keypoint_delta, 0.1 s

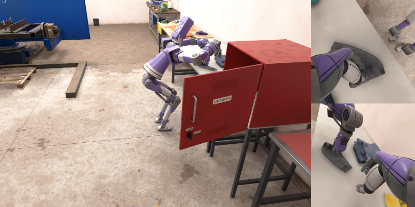R 644 748 2284, 5 100 8, 52 -9 85, 42, tips 15 18 125, 21 75 125, 4 75 126, -12 76 122. L 577 884 2555, -14 76 64, -15 -65 74, 3, tips 15 -41 123, 21 -58 125, 4 -59 124, -13 -54 121. Base. Camera 1742, 0 50 87, 100 0 0

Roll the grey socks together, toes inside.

R500500500498500496502499504t500500500i500500500m500500500r500500500 L510511482487483511486480521t502489496i500508497m500503499r500499500 B500500500
